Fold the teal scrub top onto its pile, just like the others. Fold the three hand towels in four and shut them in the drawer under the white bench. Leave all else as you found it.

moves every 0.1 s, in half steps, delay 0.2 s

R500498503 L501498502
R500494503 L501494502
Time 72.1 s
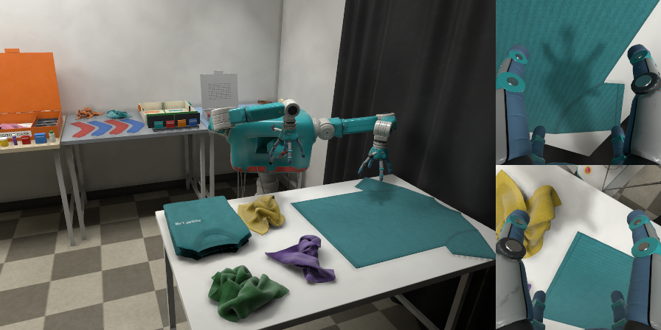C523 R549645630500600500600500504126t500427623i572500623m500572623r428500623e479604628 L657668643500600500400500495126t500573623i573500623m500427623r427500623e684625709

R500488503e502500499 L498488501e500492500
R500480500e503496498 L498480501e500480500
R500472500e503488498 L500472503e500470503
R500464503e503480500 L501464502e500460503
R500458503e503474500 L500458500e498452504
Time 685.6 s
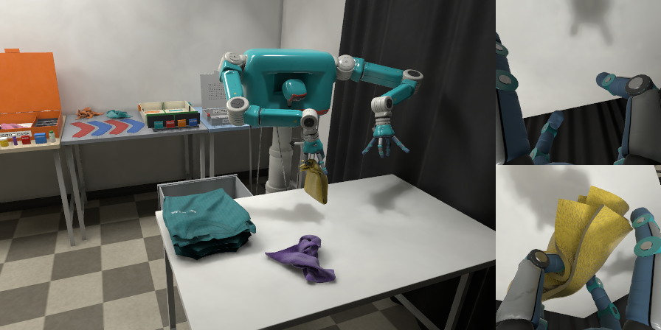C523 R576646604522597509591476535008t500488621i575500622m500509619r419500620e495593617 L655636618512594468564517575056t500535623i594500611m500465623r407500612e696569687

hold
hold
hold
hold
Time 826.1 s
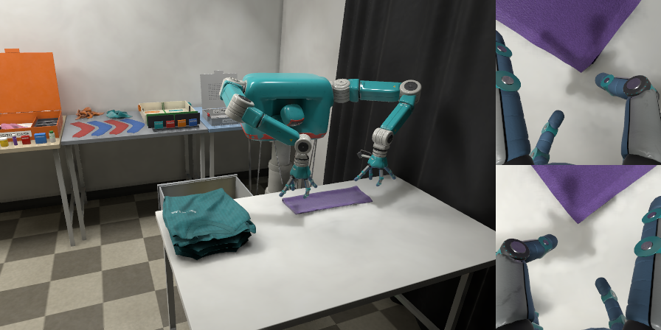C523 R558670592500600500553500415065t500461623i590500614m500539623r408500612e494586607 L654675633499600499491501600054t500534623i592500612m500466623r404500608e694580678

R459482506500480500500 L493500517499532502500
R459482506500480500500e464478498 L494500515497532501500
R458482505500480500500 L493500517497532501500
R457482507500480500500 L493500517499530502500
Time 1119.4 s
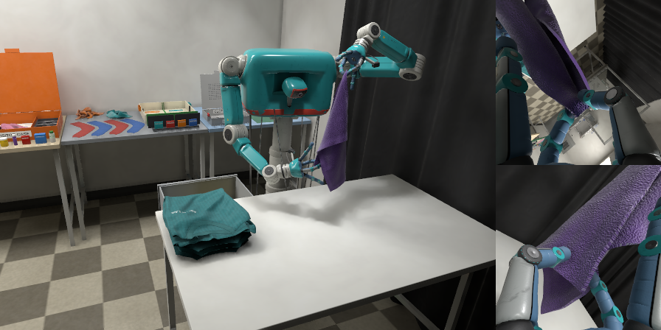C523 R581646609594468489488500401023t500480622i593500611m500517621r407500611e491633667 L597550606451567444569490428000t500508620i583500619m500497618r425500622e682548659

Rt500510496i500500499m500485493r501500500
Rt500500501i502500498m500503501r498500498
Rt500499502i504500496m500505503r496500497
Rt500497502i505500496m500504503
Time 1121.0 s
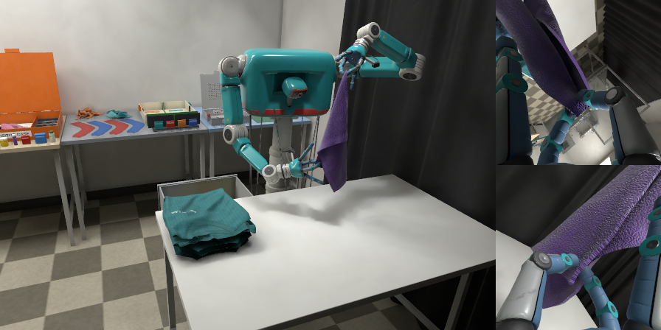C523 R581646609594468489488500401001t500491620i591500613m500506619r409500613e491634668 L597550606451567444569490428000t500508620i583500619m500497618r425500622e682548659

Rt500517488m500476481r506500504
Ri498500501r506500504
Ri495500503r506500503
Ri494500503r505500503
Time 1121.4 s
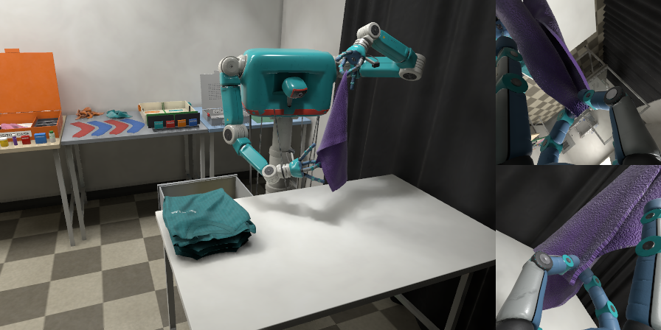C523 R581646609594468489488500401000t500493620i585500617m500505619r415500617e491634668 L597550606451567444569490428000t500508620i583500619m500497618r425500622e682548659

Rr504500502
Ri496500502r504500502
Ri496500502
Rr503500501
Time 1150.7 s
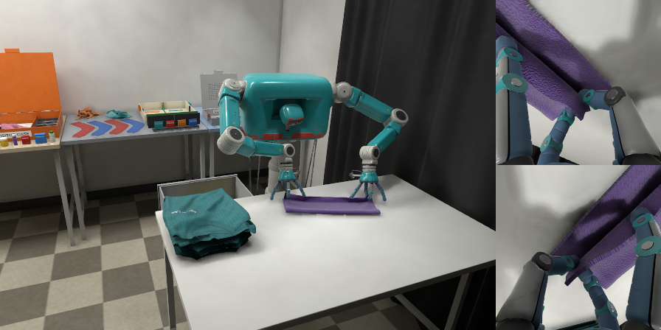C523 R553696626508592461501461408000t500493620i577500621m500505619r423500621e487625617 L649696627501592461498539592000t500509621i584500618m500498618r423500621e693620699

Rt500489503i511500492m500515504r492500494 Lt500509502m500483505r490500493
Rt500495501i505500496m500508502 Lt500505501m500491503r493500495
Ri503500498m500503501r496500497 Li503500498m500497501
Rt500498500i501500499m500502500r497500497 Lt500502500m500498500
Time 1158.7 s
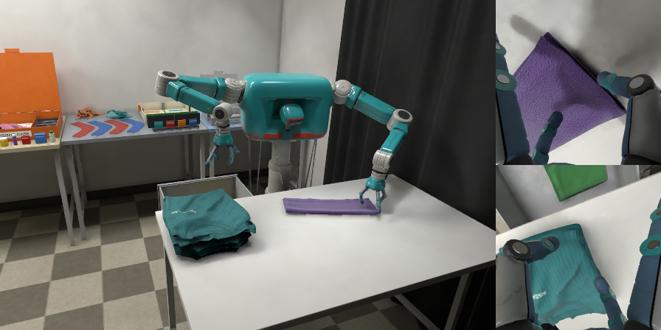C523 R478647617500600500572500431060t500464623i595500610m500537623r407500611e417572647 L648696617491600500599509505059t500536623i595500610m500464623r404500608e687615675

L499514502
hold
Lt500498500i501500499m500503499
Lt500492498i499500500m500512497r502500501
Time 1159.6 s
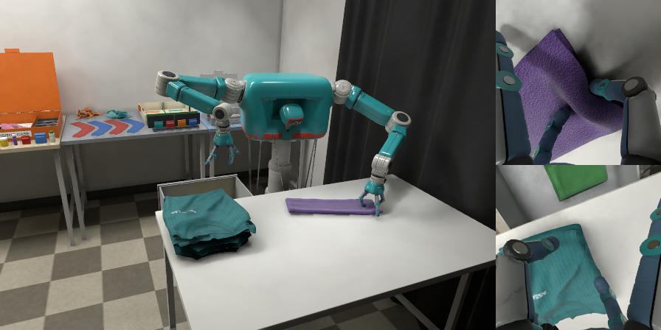C523 R478648617500600500572500431060t500464623i595500610m500537623r407500611e417572647 L648700617491600500600509505021t500520618i589500615m500485616r408500612e686617675

Lt500504503i501500499m500491505r501500501
Lt500507503i507500495m500488505r496500497
Lt500509502m500486504r493500494
Lt500509502i507500494m500486503r493500494
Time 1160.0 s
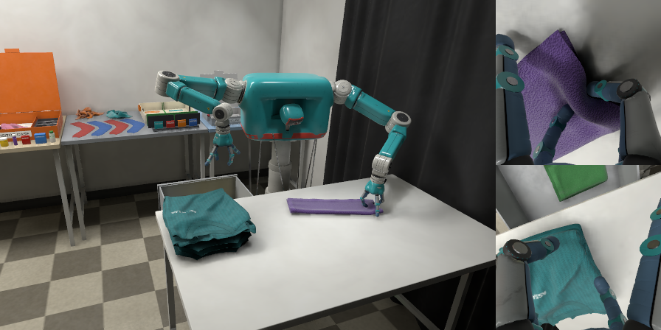C523 R478648617500600500572500431060t500464623i595500610m500537623r407500611e417572647 L648699617491600500599509505026t500522621i586500617m500483620r411500614e686617675

Lt500509501i506500495m500487502
Lt500508501m500489502
Lm500491502
Lt500501501i501500499m500499501
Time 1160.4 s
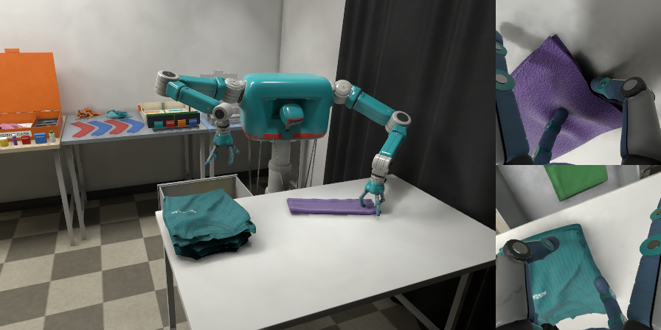C523 R478648617500600500572500431060t500464623i595500610m500537623r407500611e417572647 L648699617491600500599509505045t500529622i594500610m500470622r404500609e686617675

Lt500495499m500508498r501500501
Lt500486496i497500502m500522493r505500504
Lt500478491i495500504m500533485
Lt500481492i493500505r505500504
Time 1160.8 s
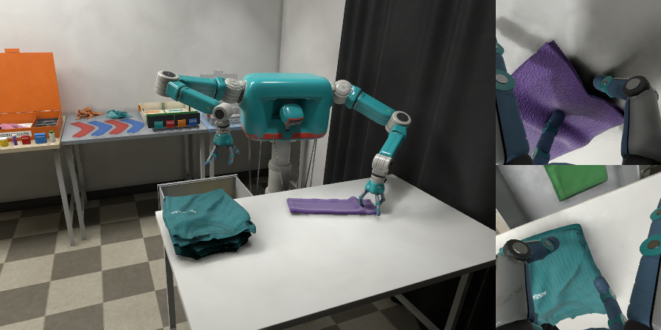C523 R478648617500600500572500431060t500464623i595500610m500537623r407500611e417572647 L648699617491600500599509505039t500526621i594500610m500474621r405500609e686617675

Lt500493498i494500504m500510497r505500504
Lt500502503i498500501m500497504r505500503
Lt500504504i504500497m500493506r501500501
Lt500508504i510500493m500487507r496500497
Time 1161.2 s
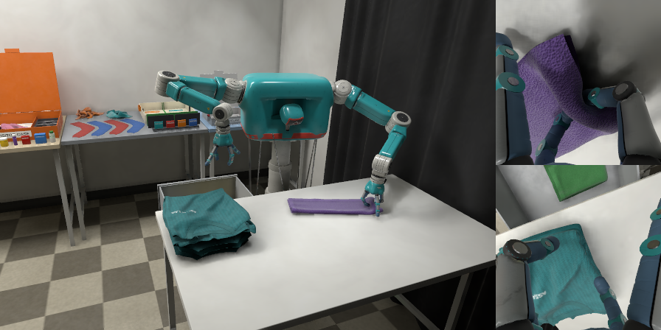C523 R478648617500600500572500431060t500464623i595500610m500537623r407500611e417572647 L648700617491600500599509505007t500513617i584500618m500493614r410500613e686617675

Lt500509503i509500494m500484507r493500495
Lt500508502i511500491m500485505r494500495
Lt500535504i506500495m500504500r497500498
Lt500515502i502500498m500525492r502500502
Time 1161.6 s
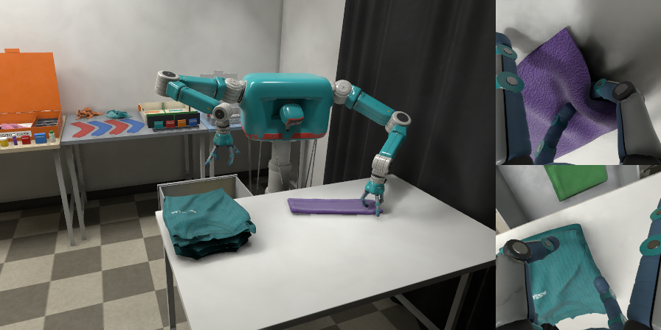C523 R478647617500600500572500431060t500464623i595500610m500537623r407500611e417572647 L648699617491600500599509505025t500521622i590500614m500483620r407500611e686617675

Lt500496496i495500504m500543488r505500504
Lt500490495m500536491
Lt500494497i495500504m500520496r505500504
Lt500499500i495500504m500506499r505500504
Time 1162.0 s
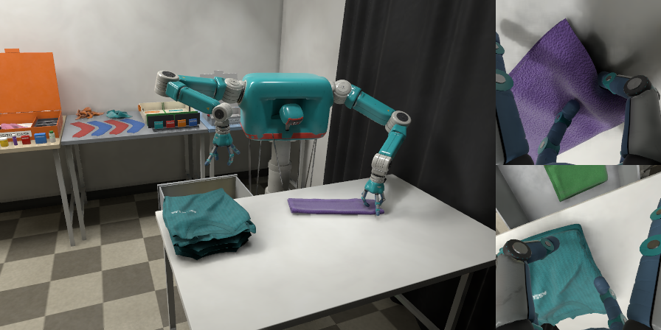C523 R478648617500600500572500431060t500464623i595500610m500537623r407500611e417572647 L648699617492600500600508505005t500529621i591500613m500510618r409500613e686617674

Lt500498500i495500503m500501500r505500503
Lt500494500i499500501m500492504r501500501
Lt500491501i506500496m500477507r495500496
Lt500489501i508500494m500467506r492500494
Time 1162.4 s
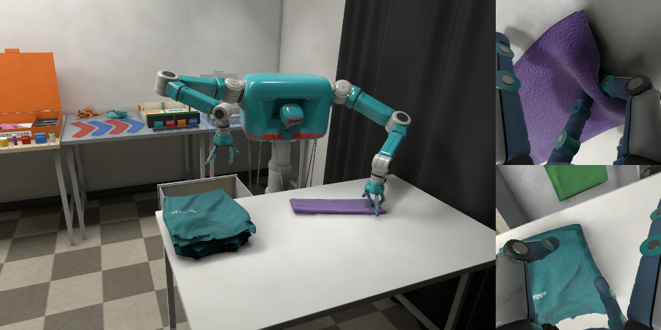C523 R478648617500600500572500431060t500464623i595500610m500537623r407500611e417572647 L648699617492600500600508505005t500532622i586500617m500514618r414500617e686617674

Lt500489500i508500493m500471502r495500496
Lt500491500m500467501r496500497
Lt500494500i503500497m500473500r497500497
Lm500478500r497500497
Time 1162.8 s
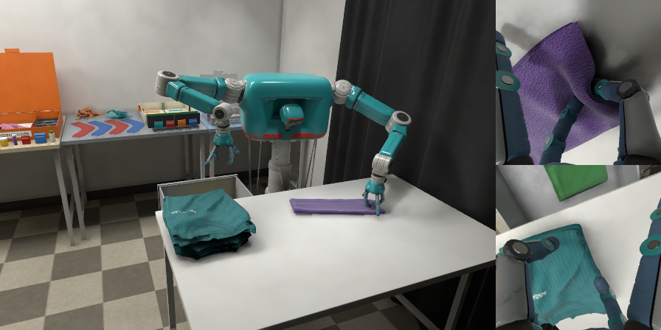C523 R478648617500600500572500431060t500464623i595500610m500537623r407500611e417572647 L648699617492600500600508505016t500522623i592500612m500492620r408500612e686617674

Lt500497500i504500497m500492502r497500497
Lt500499500m500504503
Lt500501500m500506503
Lm500509501
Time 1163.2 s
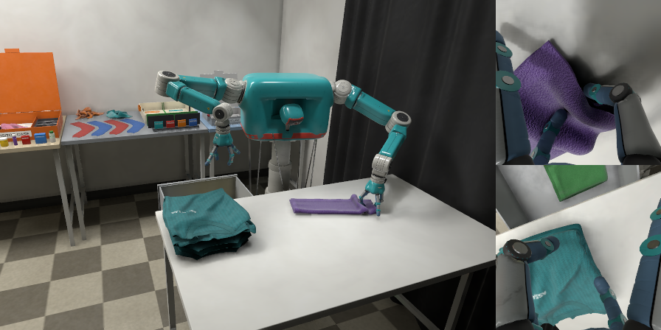C523 R478648617500600500572500431060t500464623i595500610m500537623r407500611e417572647 L648699617492600500600508505031t500516623i593500611m500472622r405500609e686617675

Lt500495498m500504498
Lt500485493i499500500m500517492r503500503
Lt500477487i497500503m500526484r505500504
Lt500480488i494500504m500525485r505500504
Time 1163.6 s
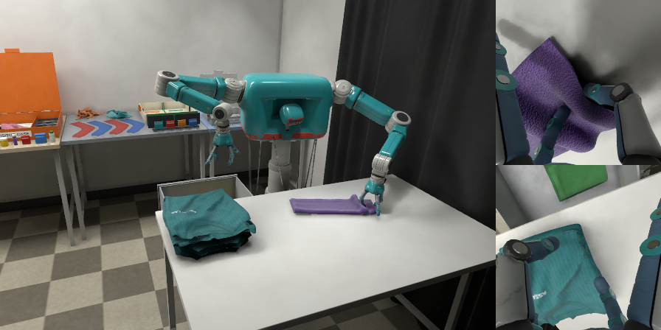C523 R478648617500600500572500431060t500464623i595500610m500537623r407500611e417572647 L648699617491600500599509505023t500515622i595500610m500478622r404500608e686617675

Lt500488493i495500504m500517491r505500504
Lt500487492i495500504m500519489r505500504
Lt500486491i494500504m500520488r505500504
Lt500485490i496500503m500521487r506500504
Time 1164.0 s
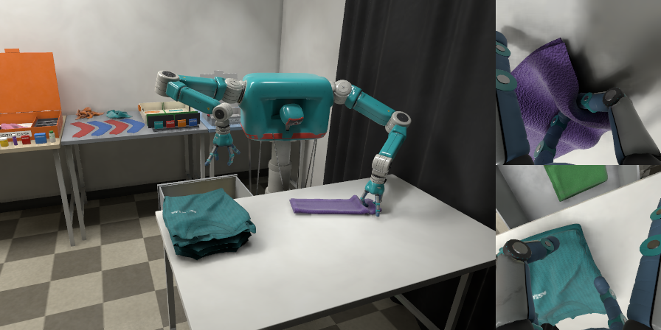C523 R478648617500600500572500431060t500464623i595500610m500537623r407500611e417572647 L648699617491600500599509505004t500504618i589500615m500487618r409500613e686617675

Lt500484489m500522486r506500504
Lt500484489i498500501r506500504
Lt500483488i499500500m500523485r505500503
hold
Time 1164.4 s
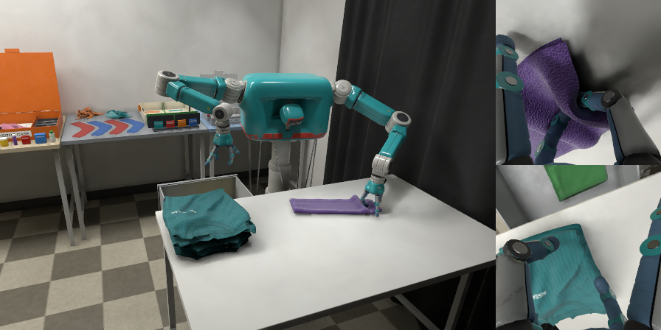C523 R478648617500600500572500431060t500464623i595500610m500537623r407500611e417572647 L648699617491600500599509505003t500504619i584500618m500487619r417500618e686617675

Li498500501
Li496500502m500524484r501500501
Li495500503r501500501
Lr501500500
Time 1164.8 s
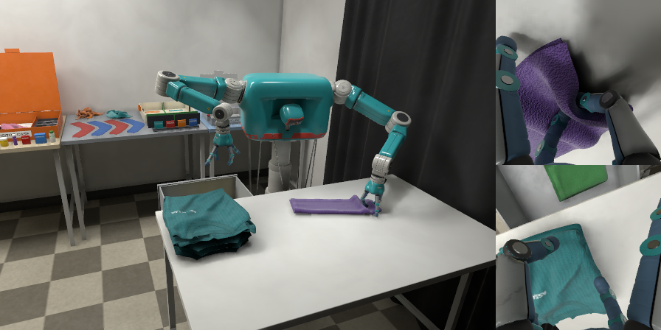C523 R478648617500600500572500431060t500464623i595500610m500537623r407500611e417572647 L648699617491600500599509505003t500503620i582500619m500487619r420500620e686617675

Li497500501r498500498
Lr497500498
Lr501500500
Li498500501r504500502
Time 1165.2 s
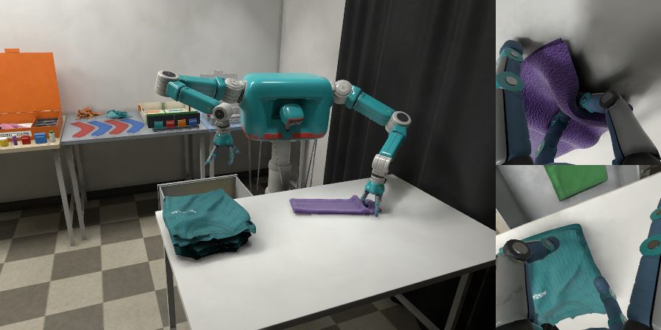C523 R478648617500600500572500431060t500464623i595500610m500537623r407500611e417572647 L648699617491600500599509505003t500503620i577500621m500487619r419500620e686617675

Lr503500502
Lr503500501
L499496502
L497490501r501500500
L497484501r501500500
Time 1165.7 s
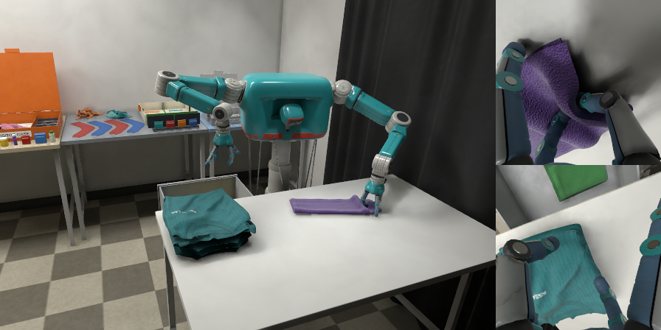C523 R478648617500600500572500431060t500464623i595500610m500537623r407500611e417572647 L648699617491600500599509505003t500503620i575500622m500487619r423500621e686617675

L496478500499498497500
L494470499
L492466499499498497500
L489464500502498496500
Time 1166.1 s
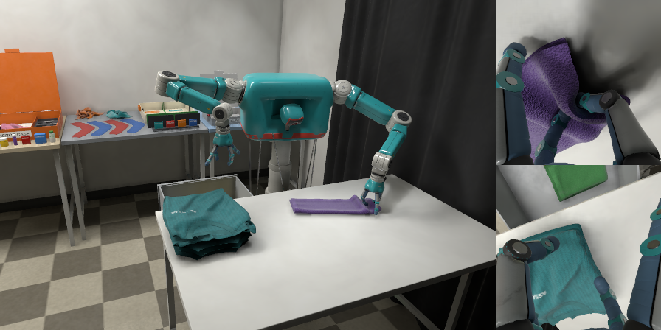C523 R478648617500600500572500431060t500464623i595500610m500537623r407500611e417572647 L647696617492600500600508506003t500503620i575500622m500487619r424500622e687615674

L487464501
L485464500500500496500
L484466502500500496500e500484489
L482466501500500496500e498482484
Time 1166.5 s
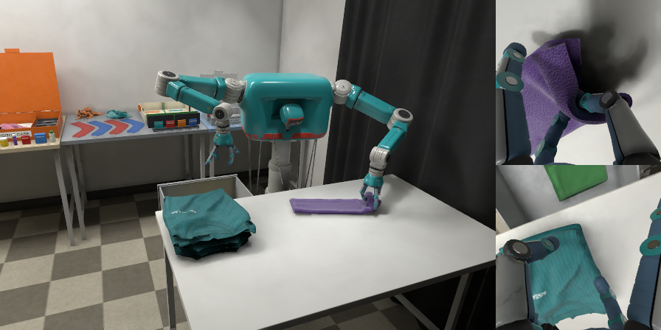C523 R478648617500600500572500431060t500464623i595500610m500537623r407500611e417572647 L644688617495600500600505507003t500503620i575500622m500487619r424500622e687612673

L480468500501500494500t500483487
L478468499501500494500
L476470500502500494500
L476470500500500496500
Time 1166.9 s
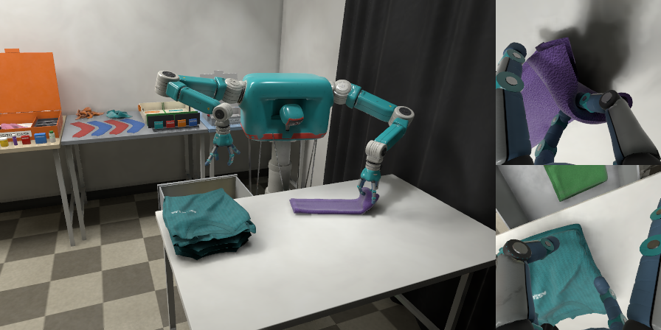C523 R478648617500600500572500431060t500464623i595500610m500537623r407500611e416572647 L641681617500600500600500507003t500503620i575500622m500487619r424500622e686609670

L476472500500500496500
L474474500500500496500
L476478500500500496500
L480482500500500496500
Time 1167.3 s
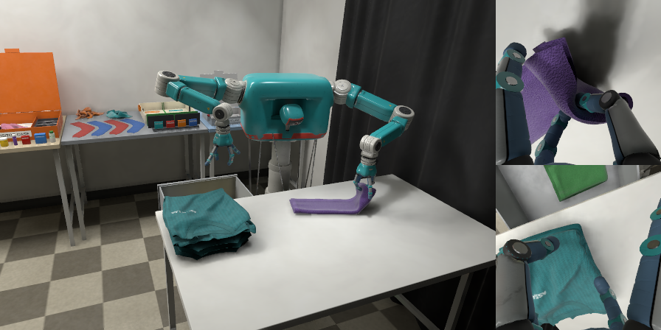C523 R478647617500600500572500431060t500464623i595500610m500537623r407500611e416572647 L635676616503600501600497507003t500503620i575500622m500487619r424500622e684608666

L486488503
L490492502501500498500
hold
hold
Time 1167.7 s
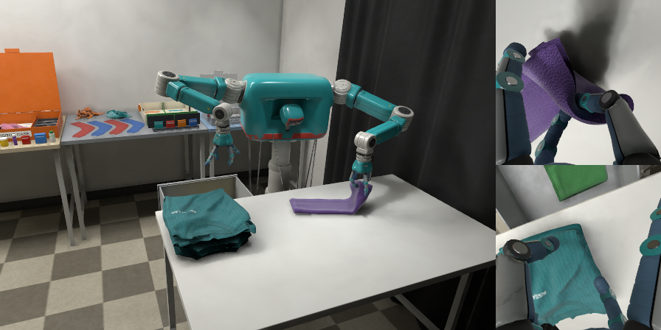C523 R478648617500600500572500431060t500464623i595500610m500537623r407500611e416572647 L632674616505600501600495507003t500503620i575500622m500487619r424500622e683608663

hold
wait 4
L495494502
L487490501501500498500
L478486499500500496500
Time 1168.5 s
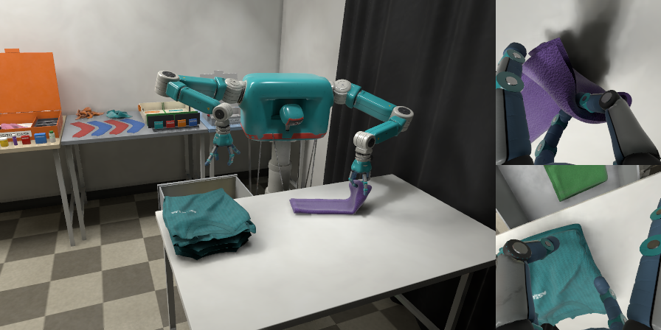C523 R478648617500600500572500431060t500464623i595500610m500537623r407500611e416572647 L632673616505600501600494507003t500503620i575500622m500487619r424500622e682608663

L471484501500500496500
L465482500500500496500
L461480500501500494500
L456482501501500494500
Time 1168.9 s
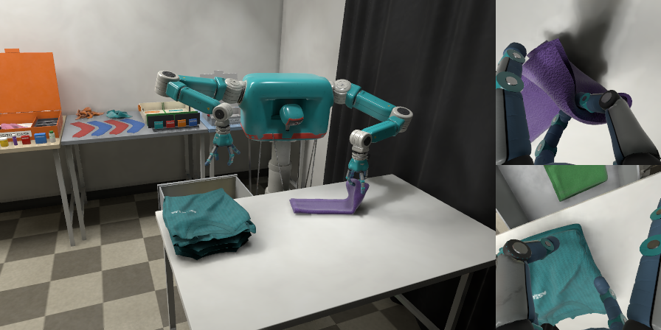C523 R478648617500600500572500431060t500464623i595500610m500537623r407500611e416572647 L627671616508600501599492507003t500503620i575500622m500487619r424500622e679608658

L454484500501500494500
L456488501501500494500
L457490499501500494500m500524484
L456494501501500494500
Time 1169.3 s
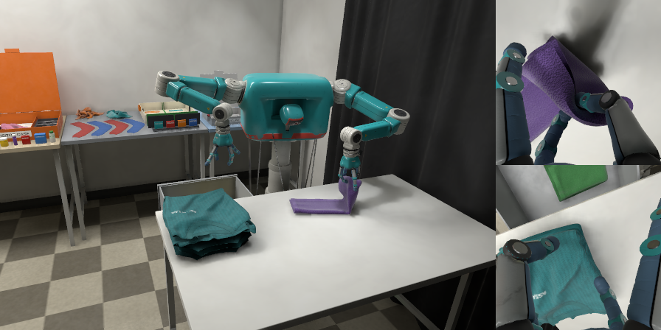C523 R478648617500600500572500431060t500464623i595500610m500537623r407500611e416572647 L618668616513599502599487507003t500503620i575500622m500487619r424500622e672609651

L454494500499500493500
L454498500500500491500
L454502500501500492500
L456506501501500494500
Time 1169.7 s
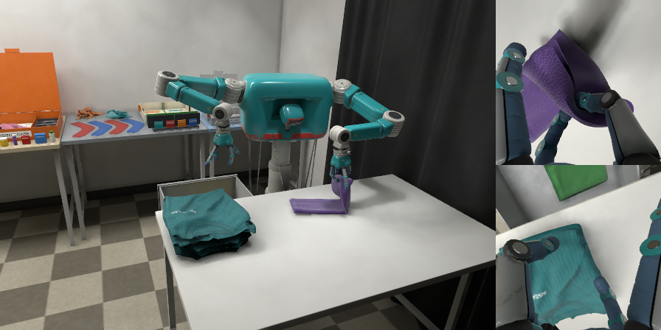C523 R478648617500600500572500431060t500464623i595500610m500537623r407500611e416572647 L608667615518598502598482507003t500503620i575500622m500487619r424500622e662610645

L456508501501500494500
L456510501499500493500e450496474
L456512501499500493500e451484472
L459514499501500494500e449492478
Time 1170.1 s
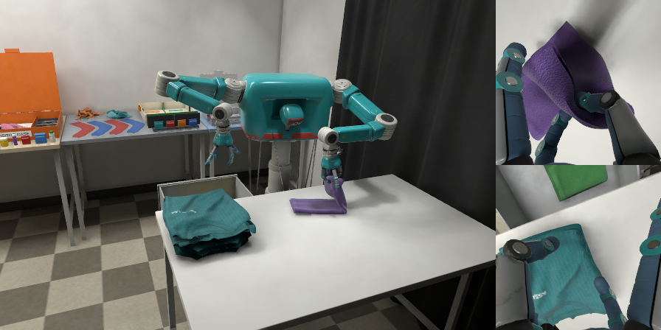C523 R478648617500600500572500431060t500464623i595500610m500537623r407500611e416572647 L599669615523597503597477507003t500504620i575500622m500487619r424500622e652611639

L459516499501500492500
L461518500500500491500
L460518502500500491500
L461520500501500492500
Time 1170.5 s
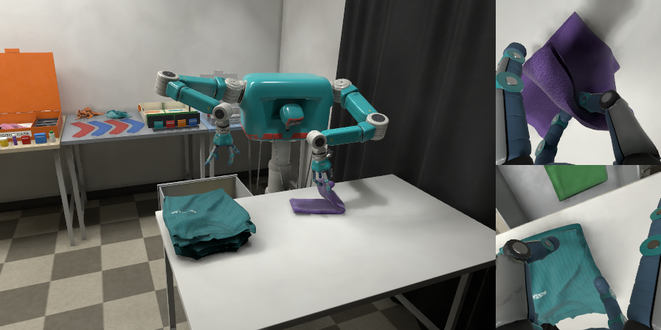C523 R478648617500600500572500431060t500464623i595500610m500537623r407500611e417572647 L589673614530595503595470507003t500504620i575500622m500488619r424500622e641611635

L462522501501500494500
L465524500499500493500
L467526501500500491500
L470526500501500494500
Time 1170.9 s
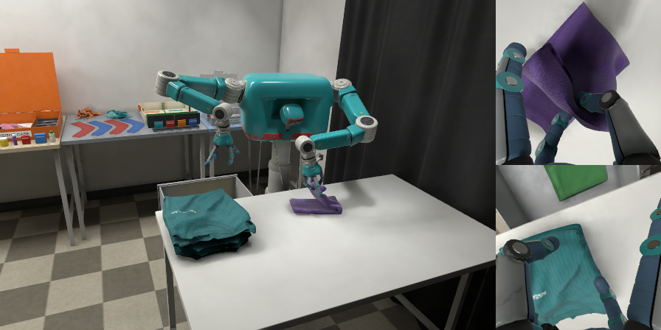C523 R478648617500600500572500431060t500464623i595500610m500537623r407500611e417572647 L582678614535594503594465507002t500504620i575500622m500488619r424500622e630614634

L476522500501500494500
L482518501
L487512501499502497500
L493504501
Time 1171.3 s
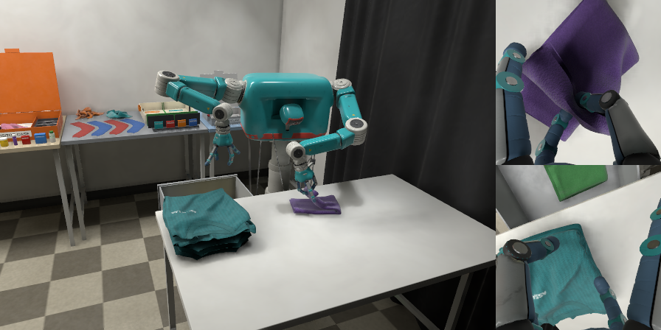C523 R478648617500600500572500431060t500464623i595500610m500537623r407500611e417572647 L576683614540592504591460506002t500504620i575500622m500488619r424500622e621617635

hold
hold
hold
hold
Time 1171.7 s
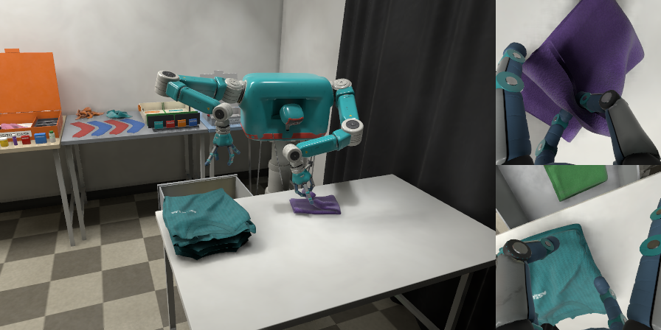C523 R478648617500600500572500431060t500464623i595500610m500537623r407500611e417572647 L575685614540591503591460506002t500504620i575500622m500488619r424500622e619617635

hold
L499500502501500498500
L497504503500500496500
L493508501501500494500
L491512500501500492500t500482486
L487514501500500491500
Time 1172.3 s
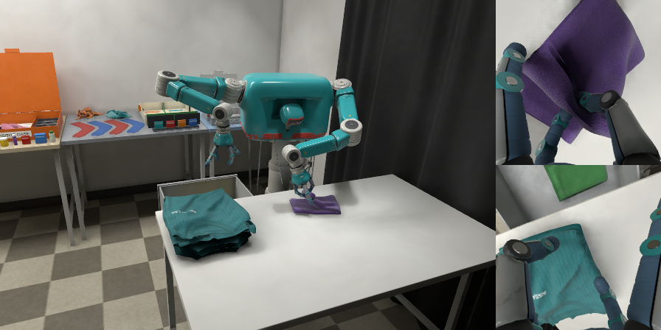C523 R478648617500600500572500431060t500464623i595500610m500537623r407500611e417572647 L574686614543590504590456506002t500504620i575500622m500488619r424500622e617618635

L487516501500500489500
L487518501500500489500
L488518502500500489500
L488516502500500489500
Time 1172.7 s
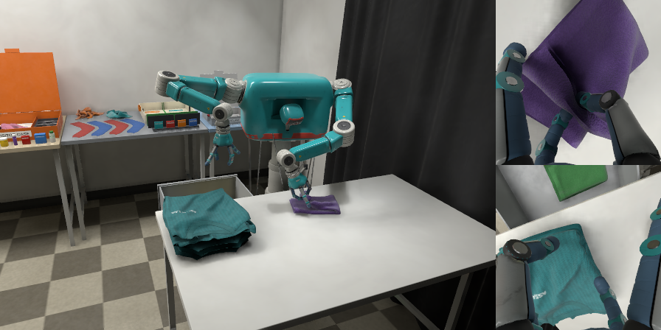C523 R478648617500600500572500431060t500464623i595500610m500537623r407500611e417572647 L572690614549587504587450506002t500504621i575500622m500488619r424500622e609620637

L490512502500500491500
L493508501
L496504500499500497500
hold
